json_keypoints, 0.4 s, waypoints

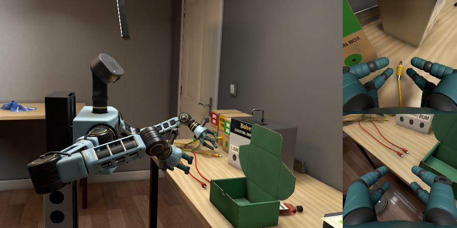R 353 -286 154, 51 64 -57, 78 -62 0, 44, tips 19 -30 131, 19 30 131, -19 30 131, -19 -30 131. L 630 277 68, 67 -53 -51, -62 -78 0, 33, tips 19 25 110, 19 -25 109, -19 -21 131, -19 21 131. Base. Camera 168 -1393 546, 13 97 -18, 99 -12 4
{"right": {"points": [291.5, -363.2, 222.5, 327.6, -266.3, 153.8, 377.5, -305.7, 154.0], "thumb": [18.6, -30.0, 130.9], "index": [18.6, 29.8, 130.9], "middle": [-18.6, 29.8, 130.9], "ring": [-18.6, -29.8, 130.9]}, "left": {"points": [549.9, 341.5, 129.8, 613.7, 256.4, 68.1, 647.0, 298.2, 68.1], "thumb": [18.6, 24.9, 109.6], "index": [18.6, -24.7, 109.0], "middle": [-18.6, -21.5, 131.1], "ring": [-18.6, 21.4, 130.9]}, "base": [0.0, 0.0, 0.000]}

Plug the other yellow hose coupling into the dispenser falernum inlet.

{"right": {"points": [292.0, -363.3, 222.4, 327.9, -266.2, 153.7, 378.1, -305.9, 153.7], "thumb": [18.6, -30.6, 131.4], "index": [18.6, 30.5, 131.6], "middle": [-18.6, 30.5, 131.6], "ring": [-18.6, -30.4, 131.6]}, "left": {"points": [572.6, 340.0, 87.7, 625.0, 247.4, 26.1, 663.4, 284.3, 26.4], "thumb": [18.6, 25.0, 109.7], "index": [18.6, -25.0, 109.1], "middle": [-18.6, -21.4, 131.2]}}
